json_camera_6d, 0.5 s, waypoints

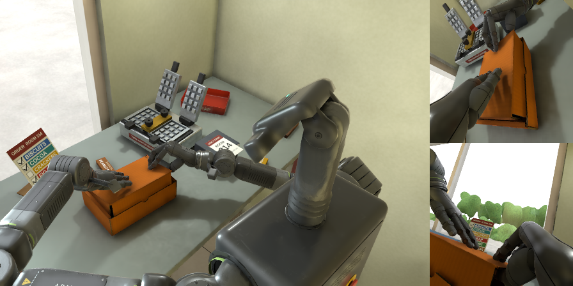R -192 71 1104, -86 47 17, -50 -83 -24, 8, tips 11 26 124, 20 46 124, 5 50 125, -13 53 120, -27 50 109. L -300 169 1001, -10 81 57, -29 53 -80, 30, tips 56 -104 74, 27 -143 97, 4 -154 102, -17 -145 98, -40 -123 85. Base. Camera 870, 8 -78 -63
{"right": {"position": [-0.192, 0.071, 1.104], "rotation": [-0.031, 0.295, -0.955, -0.501, -0.831, -0.241], "gripper": 0.008, "thumb": [0.011, 0.026, 0.124], "index": [0.020, 0.046, 0.124], "middle": [0.005, 0.050, 0.125], "ring": [-0.013, 0.053, 0.120], "little": [-0.027, 0.050, 0.109]}, "left": {"position": [-0.300, 0.169, 1.001], "rotation": [0.953, 0.243, -0.182, -0.287, 0.530, -0.798], "gripper": 0.030, "thumb": [0.056, -0.104, 0.074], "index": [0.027, -0.143, 0.097], "middle": [0.004, -0.154, 0.102], "ring": [-0.017, -0.145, 0.098], "little": [-0.040, -0.123, 0.085]}, "base": [0.000, 0.000, 0.000]}

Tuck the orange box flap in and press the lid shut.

{"right": {"position": [-0.173, 0.063, 1.112], "rotation": [-0.033, 0.295, -0.955, -0.508, -0.828, -0.238], "gripper": 0.035, "thumb": [0.016, 0.018, 0.124], "index": [0.020, 0.072, 0.125], "middle": [0.004, 0.068, 0.125], "ring": [-0.013, 0.067, 0.121], "little": [-0.027, 0.070, 0.109]}, "left": {"position": [-0.301, 0.173, 1.002], "rotation": [0.953, 0.243, -0.180, -0.284, 0.512, -0.811], "gripper": 0.031, "thumb": [0.055, -0.104, 0.075], "index": [0.027, -0.145, 0.093], "middle": [0.004, -0.153, 0.102], "ring": [-0.017, -0.145, 0.098], "little": [-0.040, -0.123, 0.085]}, "base": [0.000, 0.000, 0.000]}
